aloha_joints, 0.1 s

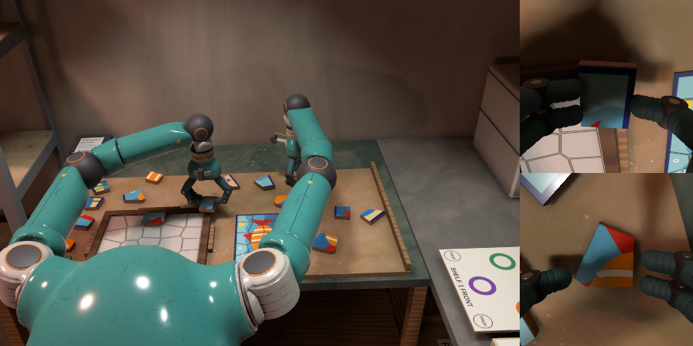R joints 123 49 -70 37 -92 97 -146, 713 -272 43, 1 1 -100, 95 -31 1, 53, tips 0 -36 133, 12 34 134, -12 34 134. L joints 127 33 -67 77 -87 100 -23, 552 -34 61, 0 -1 -100, -7 -100 1, 35, tips 0 27 130, 12 -26 131, -12 -26 131. Torso joints 267. Base. Camera -572 -308 900, 83 9 -55, 9 -100 -4
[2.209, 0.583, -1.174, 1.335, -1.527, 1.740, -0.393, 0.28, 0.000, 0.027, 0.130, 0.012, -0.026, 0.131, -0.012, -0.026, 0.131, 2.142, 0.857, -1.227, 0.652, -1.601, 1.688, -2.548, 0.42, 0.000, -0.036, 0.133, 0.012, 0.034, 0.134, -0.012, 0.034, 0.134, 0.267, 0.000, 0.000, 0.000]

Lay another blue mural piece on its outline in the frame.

[2.176, 0.685, -1.156, 1.519, -1.495, 1.754, -0.190, 0.17, 0.000, 0.016, 0.125, 0.012, -0.017, 0.127, -0.012, -0.017, 0.127, 2.142, 0.856, -1.227, 0.650, -1.602, 1.688, -2.549, 0.42, 0.000, -0.036, 0.133, 0.012, 0.034, 0.133, -0.012, 0.034, 0.133, 0.267, 0.000, 0.000, 0.000]
